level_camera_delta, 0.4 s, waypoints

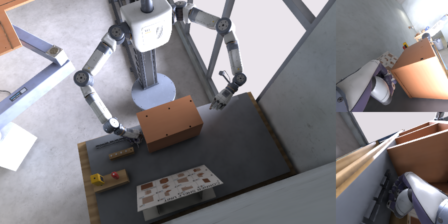R -191 1390 440, 22 83 -51, 95 -5 32, 0, tips 17 36 106, 19 54 107, 6 44 72, -10 41 63, -21 39 57. L 255 1191 591, -43 83 -36, 53 55 64, 0, tips 21 -44 80, 18 -48 125, 6 -44 74, -10 -40 66, -22 -38 59. Base. Camera 1412, 0 90 43, 100 0 0

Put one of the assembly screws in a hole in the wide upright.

R499494500500500500500t501502500i500498499m500500497r500500498l500501497 L500500499t500500500i500500500m500500500r500500501l500500500 B500500500
